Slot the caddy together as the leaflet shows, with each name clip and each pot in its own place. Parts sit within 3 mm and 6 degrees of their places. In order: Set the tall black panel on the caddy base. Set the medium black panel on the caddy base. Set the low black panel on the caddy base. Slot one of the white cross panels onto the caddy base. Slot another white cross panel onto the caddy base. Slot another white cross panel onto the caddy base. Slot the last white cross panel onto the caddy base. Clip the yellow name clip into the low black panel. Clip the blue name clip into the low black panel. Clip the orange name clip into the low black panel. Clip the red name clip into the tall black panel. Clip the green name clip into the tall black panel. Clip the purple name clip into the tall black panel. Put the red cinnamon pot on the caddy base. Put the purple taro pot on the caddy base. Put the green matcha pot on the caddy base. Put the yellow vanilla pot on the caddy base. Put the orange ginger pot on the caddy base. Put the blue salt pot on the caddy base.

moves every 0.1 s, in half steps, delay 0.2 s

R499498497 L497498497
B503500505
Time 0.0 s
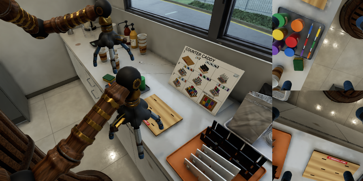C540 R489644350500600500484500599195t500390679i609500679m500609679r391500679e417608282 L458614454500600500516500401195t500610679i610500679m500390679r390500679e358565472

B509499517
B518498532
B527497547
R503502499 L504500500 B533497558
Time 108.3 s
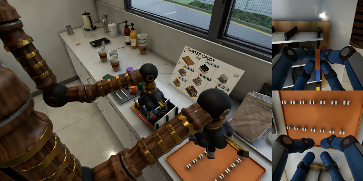C540 R560646333520597515404516523025t500477679i522500678m500522678r477500678e454610285 L509667393504600503479504402017t500518679i518499678m501482679r482500679e403608378

hold
L496498504
hold
hold
hold
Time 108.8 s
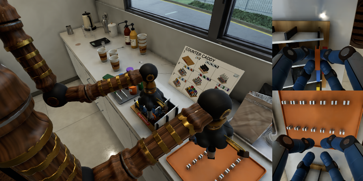C540 R560646333520597516404516523025t500477679i522500678m500522678r477500678e454610285 L509667393504600503479504402017t500518679i518499678m501482679r482500679e403608378

L496510501498500504500
L497520503497502506500t500498499i498502499m498503498r503498498
L497520503498502504500r502498499
L496518501i499502500m498502499
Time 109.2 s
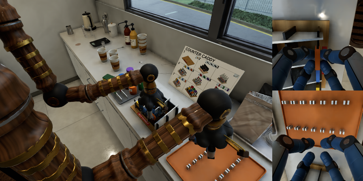C540 R560646333520597515404516523025t500477679i522500678m500522678r477500678e454610285 L509669393502600501478502402017t500518679i519499678m501482679r482501679e404608377

L497516500t500499499
L496516501r501498499
L496514501
L497510500t500499500
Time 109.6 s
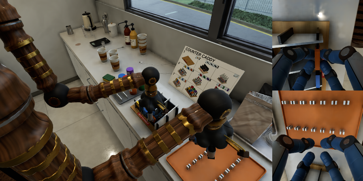C540 R560646333520597515404516523025t500477679i522500678m500522678r477500678e454610285 L509673393501600502478502402018t500519679i519499679m501481679r482500679e405608377

L499504501
Lm499502499
L497500500
hold
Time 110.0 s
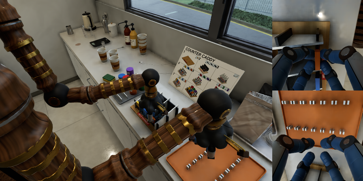C540 R560646333520597515404516523025t500477679i522500678m500522678r477500678e454610285 L509675393501600502478502402018t500519679i519500679m500482679r481500678e404608377

Li499501500m499501500r501499500
Li500501500
Lt500501500i501500500m500499500r499500500
Lt500502500m500499500r498500500
Lt500503500i502500500m500498500r497500500
Lt500503500i503500500m500497500r497500500
Lt500505500i505500500m500494500r495500500
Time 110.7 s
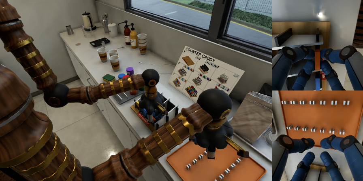C540 R560646333520597515404516523025t500477679i522500678m500522678r477500678e454610285 L509675393501600502478502402021t500521679i520499679m501480679r480501679e404608377

Li504501500m499495500r496499500
Lt500502500
Lm499498500
L497496503i501500500m499498500
L497482503
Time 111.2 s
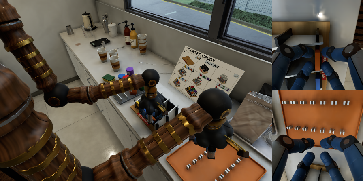C540 R560646333520597516404516523025t500477679i522500678m500522678r477500678e454610285 L509675393501600502478502402030t500525679i524500679m501476679r475500679e404608377

L494468505
L478460529
L459462556
L447466578
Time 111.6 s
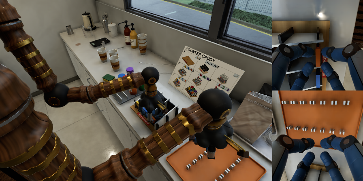C540 R560646333520597515404516523025t500477679i522500678m500522678r477500678e454610285 L508671394501600502478502402031t500525679i525500679m500474679r475500679e404608377

L441472589
L440478591499500499500
L440482591
L438486592e450498570
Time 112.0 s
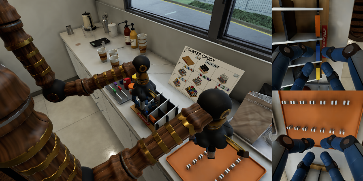C540 R560646333520597516404516523025t500477679i522500678m500522678r477500678e454610285 L497663411502600502478502402031t500525679i525500679m500474679r475500679e392610394

L438488592500498500500
L440490591
L438494592501500499500e451490547
L440498591e451488547
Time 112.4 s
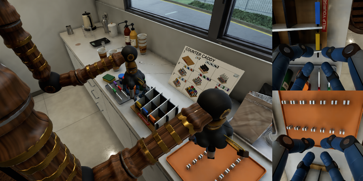C540 R560646333520597515404516523025t500477679i522500678m500522678r477500678e454611285 L485660429503600502478502402031t500525679i525500679m500474679r475500679e383610406

L440500591e454488539
L440506591e459488532
L441512589e461486528
L441520587500500497500e461486525
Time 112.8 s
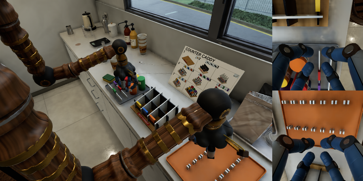C540 R559646333520597515404516523025t500477679i522500678m500522678r477500678e454611285 L470660452503600502478503402031t500525679i525500679m500474679r475500679e369606418

L443530582e464488523
L450544573e472490517
L462554556e483492511
L474552534e490496504
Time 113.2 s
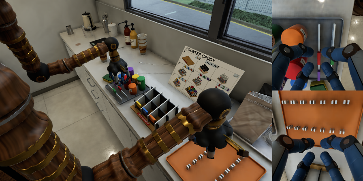C540 R559646333520597515404516523025t500477679i522500678m500522678r477500678e454611285 L459665469504600502478503402031t500525679i525500679m500474679r475500679e362604422

L490542512e497500500
L497522500
L497506497
hold
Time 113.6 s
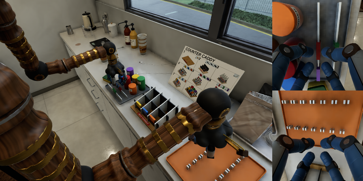C540 R559646333520597515404516523025t500477679i522500678m500522678r477500678e454610285 L453676478504600502478503402031t500525679i525500679m500474679r475500679e360603424

hold
L500498497
hold
L502498496
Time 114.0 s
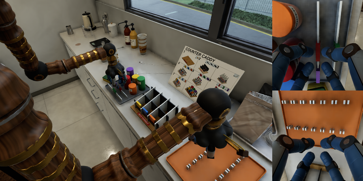C540 R559646333520597515404516523025t500477679i522500678m500522678r477500678e454610285 L453677478504600502478503402031t500525679i525500679m500474679r475500679e360603424

L502498496
hold
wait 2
L497504497
L497518497
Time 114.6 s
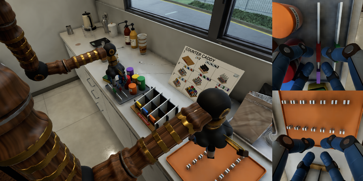C540 R559646333520597515404516523025t500477679i522500678m500522678r477500678e454610285 L453677478504600502478503402031t500525679i525500679m500474679r475500679e360603424

L500530497501498499500
L500530497
L499522499
L496512498
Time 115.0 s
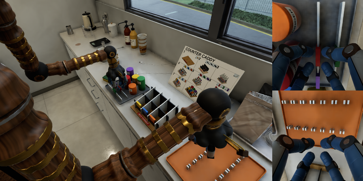C540 R559646333520597515404516523025t500477679i522500678m500522678r477500678e454610285 L454683478505600503479504402031t500525679i525500679m500474679r475500679e361604422

hold
L499498499
hold
Lt500497500i497500500m500503500r502500500
Lt500495500i495500500m500505500r505500500
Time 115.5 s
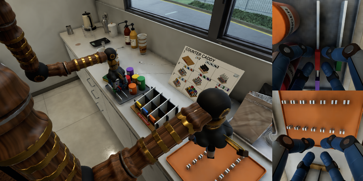C540 R559646333520597515404516523025t500477679i522500678m500522678r477500678e454610285 L453684478505600503479504402031t500525679i525500679m500474679r475500679e361604422

Lt500495500
Lt500495500i495500500m500505500r505500500
Lt500495500i495500500m500505500r505500500
Lt500500499i495500500m500505500r505500500
Lt500498499i498500499m500502499r502500499
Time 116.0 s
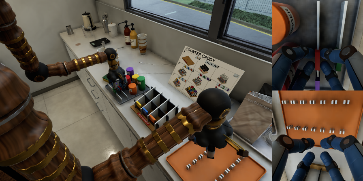C540 R559646333520597515404516523025t500477679i522500678m500522678r477500678e454610285 L453684478505600503479504402022t500520679i521500679m500479679r479500679e361604422

Lt500495498i495501497m500505497r504500497
Li496501497
Lt500496498r504499498e512506489
Li496502498m498503498r502498499e521512473
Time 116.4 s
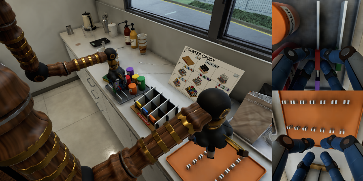C540 R559646333520597515404516523025t500477679i522500678m500522678r477500678e454610285 L453684478505600503479504402018t500519679i518499679m500481679r481501679e361604422

Le526514466
L500498497501500501500i496503498e527514464
Le528514466
Le528512466
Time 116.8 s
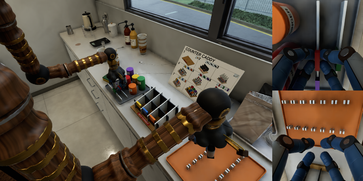C540 R559646333520597515404516523025t500477679i522500678m500522678r477500678e454610285 L453684478505600503479504402017t500518679i518499679m501482678r482501678e364605417

L499498499e527510467
L499490499e524506476
L499472499
L500452497
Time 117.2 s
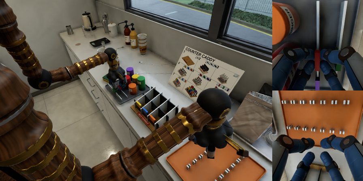C540 R559646333520597515404516523025t500477679i522500678m500522678r477500678e454610285 L453684478505600503479504402017t500518679i518499679m501482678r482501678e370608409

L500432497
L513422491i496504498m497503499r502497499
L538426476e552508482
L558440463
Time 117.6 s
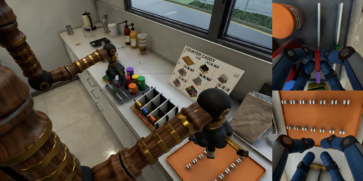C540 R559646333520597515404516523025t500477679i522500678m500522678r477500678e454610285 L454672477505600503479504402017t500518679i518499679m501482678r482501678e372608408

L568456456
L571468453
L576474449
L582476447
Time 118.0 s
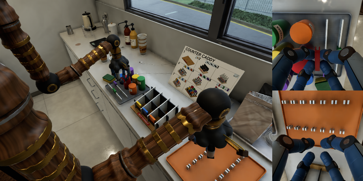C540 R559646333520597515404516523025t500477679i522500678m500522678r477500678e454610285 L465661471505600503479504402017t500518679i518499679m501482679r482501678e384610402

L586480448
L586482448
L586486448
L586490448
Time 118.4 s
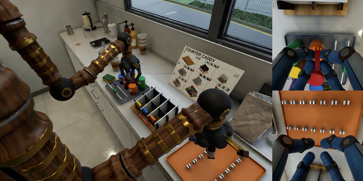C540 R560646333520597515404516523025t500477679i522500678m500522678r477500678e454610284 L483656461505600503479504402017t500518679i518499679m501482679r482501678e408608386

L586494448
L584496450
L576500455
L565506462
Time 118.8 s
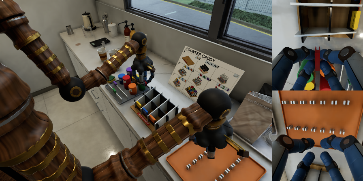C540 R560646333520597515404516523025t500477679i522500678m500522678r477500678e454610284 L503654450504600503479504402017t500518679i518499679m501482679r482501678e424603379

L545512472500500497500
L525514485
L509508492
hold
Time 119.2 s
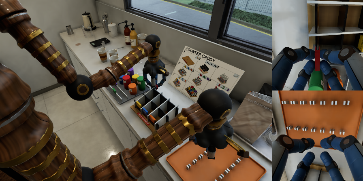C540 R560646333520597515404516523025t500477679i522500678m500522678r477500678e454610284 L518656441504600503479504402017t500518679i518499679m501482679r482501678e433598375

hold
L496500501
hold
hold
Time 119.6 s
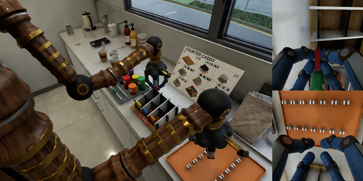C540 R560646333520597515404516523025t500477679i522500678m500522678r477500678e454610284 L520657440505600503479504402017t500518679i518499679m501482679r482501678e434598375

L494498503
L493500504
hold
hold
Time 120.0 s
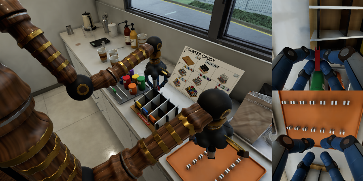C540 R560646333520597515404516523025t500477679i522500678m500522678r477500678e454610284 L519657441505600503479504402017t500518679i518499679m501482679r482501678e433598375

hold
L499506501500500503500
L500514500500502506500i498503499m498502499r501498500
L500518500t500498499
L497518500m498501499e509496498
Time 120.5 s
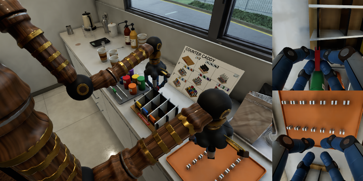C540 R560646333520597515404516523025t500477679i522500678m500522678r477500678e454610284 L519658441504600503479504402017t500518679i518499679m501482679r482501678e434598375

L496518501i499502499
L497516500r501498499
L497514500t500499499
L497510500
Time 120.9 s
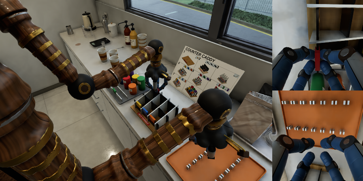C540 R560646333520597515404516523025t500477679i522500678m500522678r477500678e454611284 L519662441502600503478503402017t500518679i518499679m501481678r482501679e435597375

hold
Li499502500m498501500r500498500
hold
hold
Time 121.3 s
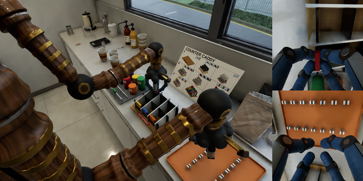C540 R560646333520597515404516523025t500477679i522500678m500522678r477500678e454611284 L519665441502600503478503402017t500518679i518499678m501481678r482501678e435597376

L496500501t500499500i499501500m499501500r500499500
Lt500501500i500500499m500500499r501500500
Li501500500m500499500r499500500
Lt500502500i502500500m500498500r498500500
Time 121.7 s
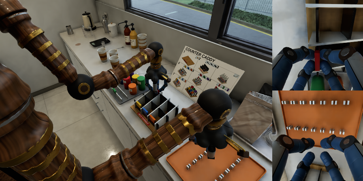C540 R560646333520597515404516523025t500477679i522500678m500522678r477500678e454611284 L519665441502600503478503402018t500518679i519499679m501481679r482501678e434598376

Lt500503500i503500500m500497500r497500500
Lt500503500i503500500m500496500r496500500
Lt500504500i504501500m499496500r496499500
L497498500i504501500r496499500
Lt500502500
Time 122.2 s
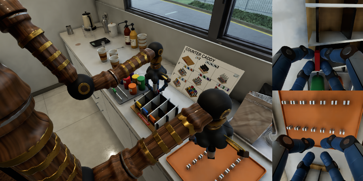C540 R560646333520597515404516523025t500477679i522500678m500522678r477500678e454611284 L519665441502600503478503402024t500522679i521498678m501478678r479501678e434598376

Lt500501500i502501500m500499500
L497490500t500501500
L497476500
L486462505
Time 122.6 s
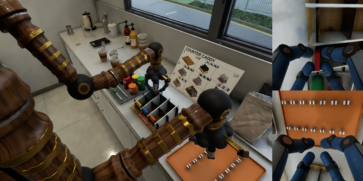C540 R560646333520597515404516523025t500477679i522500678m500522678r477500678e454611284 L519665441502600503478503402029t500525679i525499678m500476678r475500678e434598376

L465454513
L441462524
L418482535
L405498541
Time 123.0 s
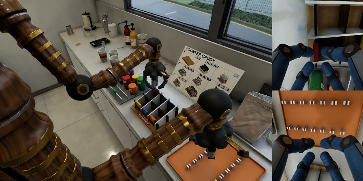C540 R560646333520597516404516523025t500477679i522500678m500522678r477500678e454611284 L515656443503600503478504403030t500525679i525500679m500475678r475500678e430600376

L402508541e430528527
L403516540e422526533
L405522538499500499500e409526546
L412522534
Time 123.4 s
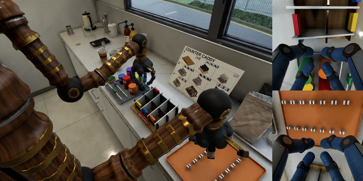C540 R559646333520597516404516523025t500477679i522500678m500522678r477500678e454610284 L497656450503600504478504403030t500525679i525500679m500475678r475500678e417605381

L427518529
L437516528
L435518527e412500570
L425524528e407494558
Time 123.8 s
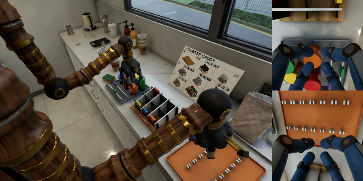C540 R559646333520597516404516523025t500477679i522500678m500522678r477500678e454610285 L479660457504600504478504403030t500525679i525500679m500475678r475500678e394610394

L417530530
L412534532
L412536534499500499500
L421536532e425480522
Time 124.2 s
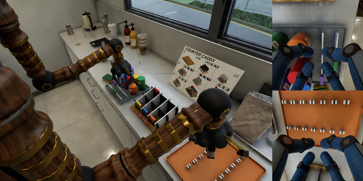C540 R560646333520597515404516523025t500477679i522500678m500522678r477500678e454611285 L464665464503600504478504403030t500525679i525500679m500475678r475500678e372609409

L435536524499500499500
L457530515
L474522507
L489512502
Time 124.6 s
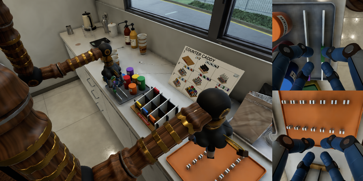C540 R559646333520597515404516523025t500477679i522500678m500522678r477500678e454610285 L447673471504600503478504403030t500525679i525500679m500475678r475500678e355604414

hold
hold
hold
hold
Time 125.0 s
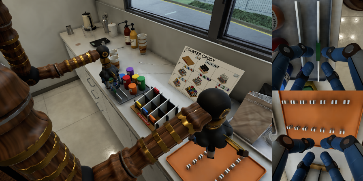C540 R559646333520597515404516523025t500477679i522500678m500522678r477500678e454610285 L444677472504600503478504403030t500525679i525500679m500475678r475500678e352604414

hold
L500498494
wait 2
L499498499
L499500499499498499500
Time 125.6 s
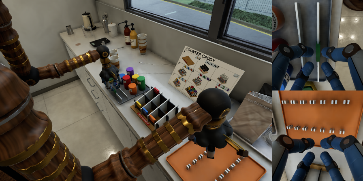C540 R559646333520597515404516523025t500477679i522500678m500522678r477500678e454610285 L444677471504600503478504403030t500525679i525500679m500475678r475500678e352604414

L499506499
L499520499
L499530499
L499530499
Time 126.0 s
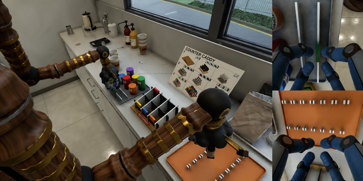C540 R559646333520597515404516523025t500477679i522500678m500522678r477500678e454610285 L444678472505600502479503402030t500525679i525500679m500475678r475500678e353604414

L500522497e501500504
L500510497
L499502499
hold
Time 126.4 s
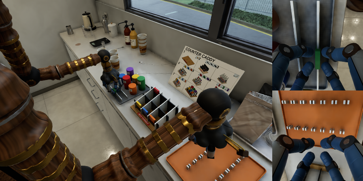C540 R559646333520597515404516523025t500477679i522500678m500522678r477500678e454611285 L444684472504600502479503402030t500525679i525500679m500475678r475500678e353604414

hold
Lt500498500i498500500m500502500r502500500
Lt500495500i496500500m500504500r504500500
Li496500500
Lt500495500i495500500m500504500r504500500
Lt500495500i495500500m500504500r504500500
